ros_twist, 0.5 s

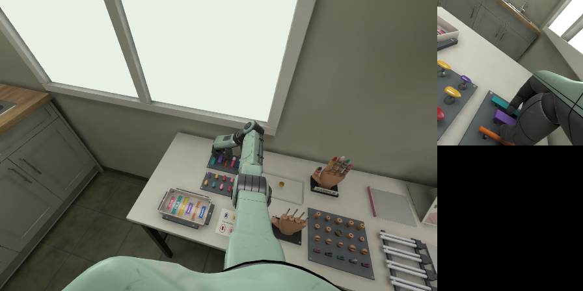R 572 459 35, -3 7 -100, -35 93 7, 11, tips 20 35 148, 21 77 150, 8 52 90, -14 49 80. Base. Head 41 49. Camera 89 52 847, 50 44 -75, 66 -75 0

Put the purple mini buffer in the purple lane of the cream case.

twist: {linear: {x: 0.000, y: 0.000, z: -0.002}, angular: {x: 0.00, y: 0.00, z: 0.00}}
gripper: {position: 0.004}
thumb: {thumb_x: 0.000, thumb_y: 0.008, thumb_z: 0.000}
index: {index_x: 0.002, index_y: -0.015, index_z: 0.001}
middle: {middle_x: 0.000, middle_y: 0.000, middle_z: 0.000}
ring: {ring_x: 0.000, ring_y: 0.000, ring_z: 0.000}
cmd_vel: {linear: {x: 0.000, y: 0.000}, angular: {z: 0.000}}
head: {pan: 0.00, tilt: 0.00}
